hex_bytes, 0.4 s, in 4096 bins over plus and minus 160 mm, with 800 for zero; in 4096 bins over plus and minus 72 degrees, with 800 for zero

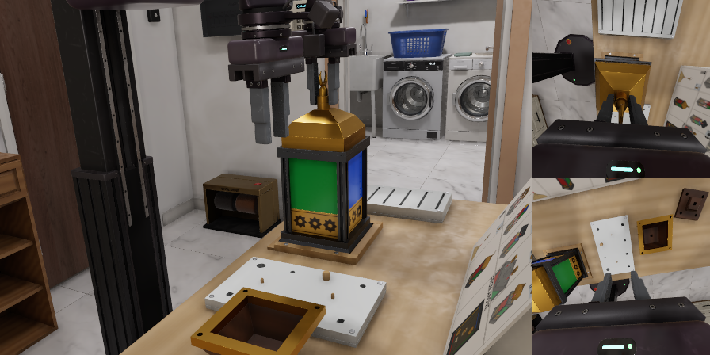R 0 129 630, 0 100 0, -55 0 -84, 34. L 98 122 873, 1 100 1, 86 0 -50, 26. Base. Camera 376, -2 29 96, 100 6 0

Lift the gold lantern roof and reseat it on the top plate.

800800800800800800B108057F97C7800800800A1E800800800
